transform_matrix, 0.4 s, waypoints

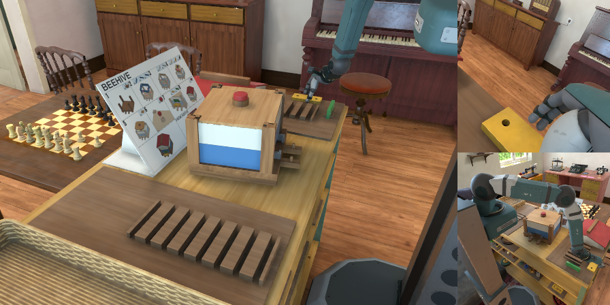R 471 -441 30, 36 3 -93, 29 -95 8, 58, tips 15 10 124, 21 83 126, 4 83 125. Base. Camera 192 964 611, 35 -77 -53, -91 -42 0
matrix: 0.887 0.295 0.357 0.471 0.303 -0.952 0.034 -0.441 0.350 0.078 -0.934 0.030; gripper: 0.058; thumb: 0.015 0.010 0.124; index: 0.021 0.083 0.126; middle: 0.004 0.083 0.125
base: 0.000 0.000 0.000

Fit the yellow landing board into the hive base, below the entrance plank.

matrix: 0.856 0.487 0.173 0.472 0.488 -0.872 0.035 -0.441 0.168 0.055 -0.984 0.027; index: 0.021 0.084 0.126
